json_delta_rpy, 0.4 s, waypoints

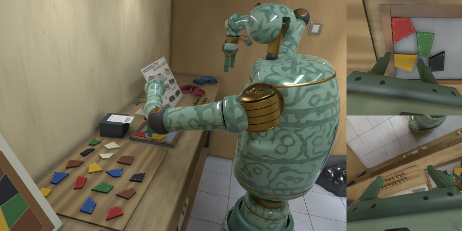R 307 -363 311, 0 0 -100, 0 100 0, 110. L 537 -7 45, 0 0 -100, -5 -100 0, 66. Base. Camera 31 909 585, 38 -83 -40, -90 -43 4

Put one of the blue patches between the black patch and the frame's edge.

{"right": {"position": {"x": -0.1, "y": 0.2, "z": 0.1}}, "left": {"position": {"x": -7.5, "y": 109.2, "z": 20.9}, "rotation": {"roll": 0.3, "pitch": 0.2, "yaw": -2.7}}}
